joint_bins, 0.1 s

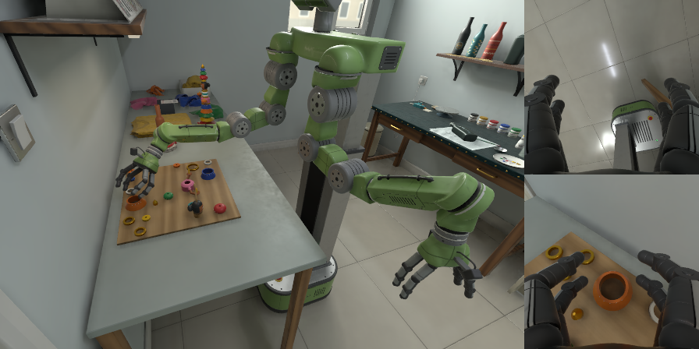R joints -6 10 55 33 52 -63 62, 738 -12 86, 62 53 -57, 65 -76 0, 66, tips 18 -41 146, 18 41 146, -18 41 147, -18 -42 146. L joints 96 -12 82 51 56 -143 118, 29 660 123, -2 19 -98, 93 -36 -9, 126, tips 18 74 147, 18 -74 147, -18 -74 147, -18 74 147. Torso joints 646. Base. Camera 556 833 664, -31 -77 -56, -94 35 4

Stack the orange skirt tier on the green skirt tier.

128 129 124 127 129 132 124 134 128 128 128 128 128 128 128 128 128 128 128 128 128 128 128 128 128 128 128 255 128 128 128 128 128 128 128 128 128 128 128 128 128 128 128 128
